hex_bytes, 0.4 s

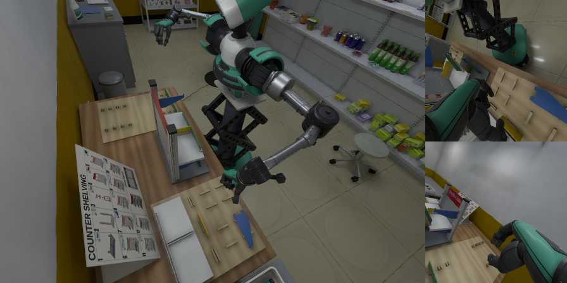R -239 489 1149, -12 85 -51, -49 -50 -72, 22, tips 15 28 124, 24 65 126, 6 66 126, -10 40 66, -22 39 59. L 129 677 335, -23 91 -35, 12 -33 -94, 34, tips 15 -13 109, 16 -81 110, 6 -43 74, -10 -40 66, -22 -39 59. Base. Camera 1582, 7 75 66, 100 -9 0

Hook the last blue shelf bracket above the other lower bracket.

800800800800800800C578008008008008008008008008008008008008008008009888E69D489C7DEDA2A58800800800800800800800800800800800800800800800800800800
